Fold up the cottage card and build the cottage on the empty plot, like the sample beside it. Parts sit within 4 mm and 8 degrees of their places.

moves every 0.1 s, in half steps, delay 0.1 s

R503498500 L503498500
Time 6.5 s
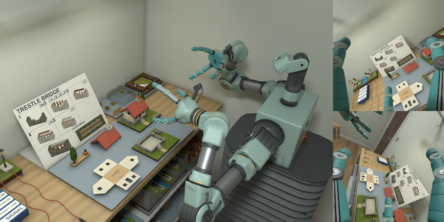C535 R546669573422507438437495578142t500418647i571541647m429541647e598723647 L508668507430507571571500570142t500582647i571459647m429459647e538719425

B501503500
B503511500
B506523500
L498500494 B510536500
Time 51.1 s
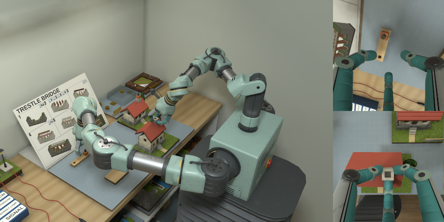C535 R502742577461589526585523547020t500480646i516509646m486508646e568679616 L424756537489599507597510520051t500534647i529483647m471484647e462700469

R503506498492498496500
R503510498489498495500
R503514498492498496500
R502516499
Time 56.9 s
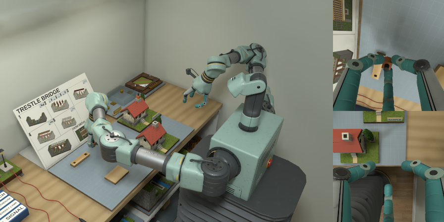C535 R543723592464591520585523547056t500464646i531518646m469518646e617676625 L438757554488599508597510521017t500515647i515491646m484491646e466701481

L618444539
L619448541
L619450541
L621452540e527476549
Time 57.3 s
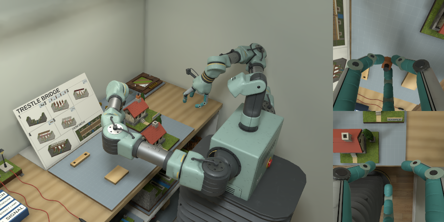C535 R543723592464591520585523547056t500464646i531518646m469518646e617676625 L459748561488599507597511521017t500515647i515491646m484490646e469695486

L622452541e532478553
L622456541e537482559
L623458543
L622462541
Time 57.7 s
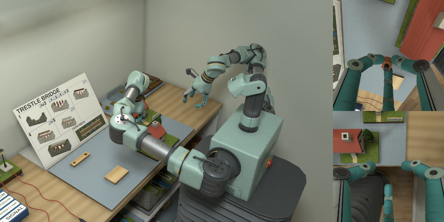C535 R543723592464591521585523547056t500464646i531518646m469518646e617676625 L480740569488599507597511521017t500515647i515491646m484490646e474691496

L615470539
L603478535
L579492525i491507495m510508495
L553504516
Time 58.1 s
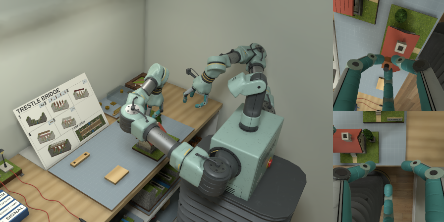C535 R543723592464591520585523547056t500464646i531518646m469518646e617676625 L497736576488599507597510521017t500515647i515491646m484491646e481688504

L526508506
hold
hold
hold
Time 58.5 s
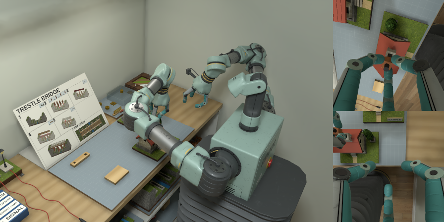C535 R543723592464591520585523547056t500464646i531518646m469518646e617676625 L502738578488599507597510521017t500515647i515491646m485491646e484688508

hold
L503502498497500495500
L504508499494500492500
L503516498494500492500
L502520499497500495500m509509494
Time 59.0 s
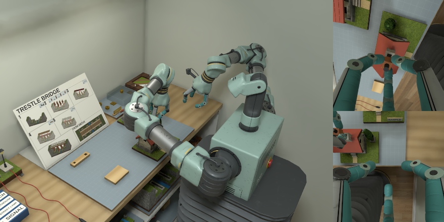C535 R543723592464591520585523547056t500464646i531518646m469518646e617676625 L502738578490599506598508521017t500515647i515491646m485491646e484689508

L500522497
L500520497
hold
hold
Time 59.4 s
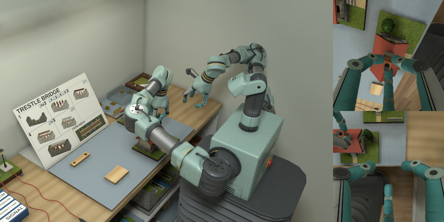C535 R543723592464591520585523547056t500464646i531518646m469518646e617676625 L503743578492600504598507520017t500515647i515492646m484491646e484692509

L500500497
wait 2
Lt500495498i495503498m505504498
L499498496t500500501i500500501m501500500
L499496496t500502500i501499500m499499500
L499494496t500503500i502499500m498499500
L502482496t500504499i503498499m497498499e506498508
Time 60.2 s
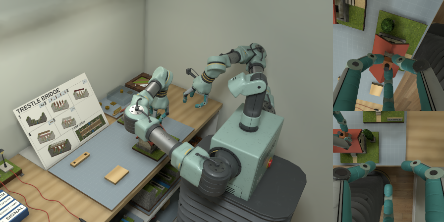C535 R543723592464591520585523547056t500464646i531518646m469518646e617676625 L503743578492600504598507520021t500517648i516491647m483490646e484692509

L502466496t500510499i507496500m493496500
L504446492t500516499i514492500m486492500
L503432480t500522500i520489501m480489501
L503430452t500521500i519489500m481489500
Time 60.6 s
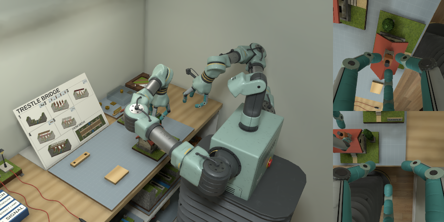C535 R543723592464591520585523547056t500464646i531518646m469518646e617676625 L503737577492600504598507520043t500530647i525485646m474485646e485688508

L503436422m488493500
L502454406
L502468406i502499500
L501480426
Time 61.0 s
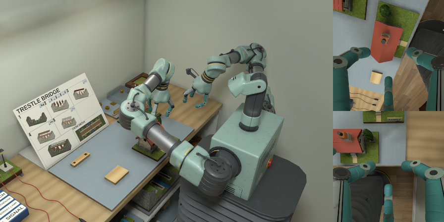C535 R543723592464591520585523547056t500464646i531518646m469518646e617676625 L503727565492600505598507520078t500547647i541476646m459477646e478682498

L502488447e480504472
L504494470
hold
L501498494
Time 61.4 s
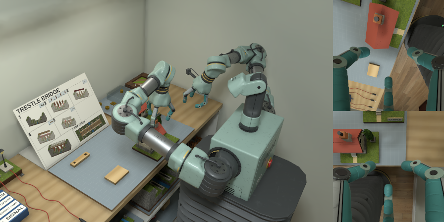C535 R543723592464591520585523547056t500464646i531518646m469518646e617677625 L504725556492600504598507520078t500547647i541477647m459477646e475682494

hold
hold
hold
hold
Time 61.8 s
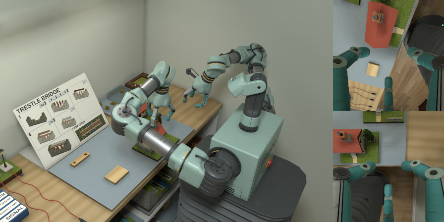C535 R543723592464591520585523547056t500464646i531518646m469518646e617676625 L503725556492600504598507520078t500547647i541477647m459477646e475682494

L500498497
hold
hold
hold
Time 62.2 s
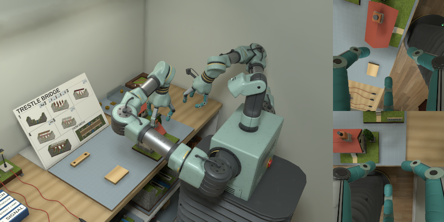C535 R543723592464591520585523547056t500464646i531518646m469518646e617676625 L503725556492600504598507520078t500547647i541477647m459477646e475682494

hold
L500498497
done
